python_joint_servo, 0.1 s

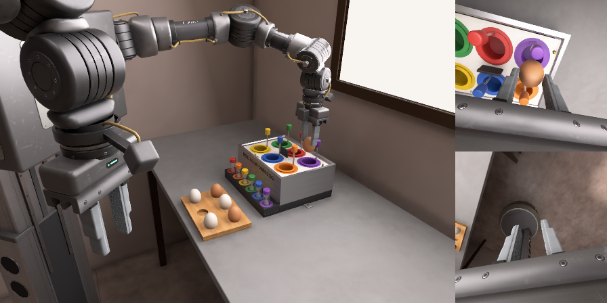R joints 134 43 -125 129 -68 22 -4, 421 -300 1186, 0 0 -100, -9 -100 0, 33. L joints 98 39 -126 58 -66 21 -25, 611 484 1010, 0 0 -100, 68 -73 0, 40. Torso joints 858. Base. Camera 668 -573 1459, -28 86 -43, 95 30 -2
right.servo_j([2.339, 0.747, -2.187, 2.254, -1.184, 0.380, -0.072])
right.gripper.move(0.033)
left.servo_j([1.713, 0.680, -2.205, 1.021, -1.153, 0.373, -0.433])
left.gripper.move(0.040)
torso.move(0.858)
base.move(0.000, 0.000, 0.000)

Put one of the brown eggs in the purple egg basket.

right.servo_j([2.339, 0.749, -2.188, 2.255, -1.185, 0.380, -0.073])
left.servo_j([1.686, 0.674, -2.204, 1.006, -1.131, 0.364, -0.434])
left.gripper.move(0.036)
